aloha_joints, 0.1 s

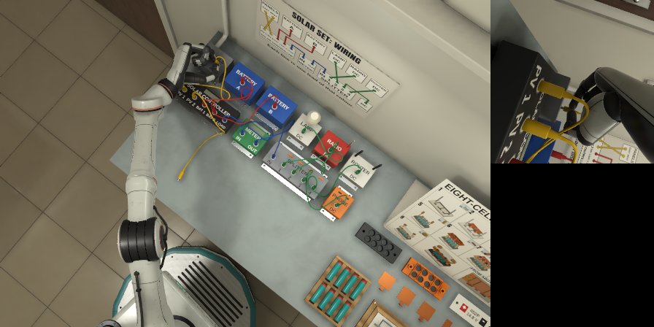R joints -51 57 62 92 -50 -125, 771 534 88, 81 -48 -34, 53 85 4, 0, tips 24 53 155, 27 77 157, 9 64 89, -14 61 80, -31 59 72. Torso joints 431. Base. Camera 441 90 1404, 12 11 -99, 72 -70 1
[-0.888, 0.993, 1.088, 1.607, -0.870, -2.178, 0.00, 0.024, 0.053, 0.155, 0.027, 0.077, 0.157, 0.009, 0.064, 0.089, -0.014, 0.061, 0.080, -0.031, 0.059, 0.072, 0.431, 0.000, 0.000, 0.000]

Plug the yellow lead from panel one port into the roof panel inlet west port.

[-0.887, 0.995, 1.102, 1.586, -0.870, -2.139, 0.00, 0.027, 0.075, 0.143, 0.030, 0.056, 0.144, 0.009, 0.064, 0.089, -0.014, 0.061, 0.081, -0.030, 0.059, 0.073, 0.431, 0.000, 0.000, 0.000]
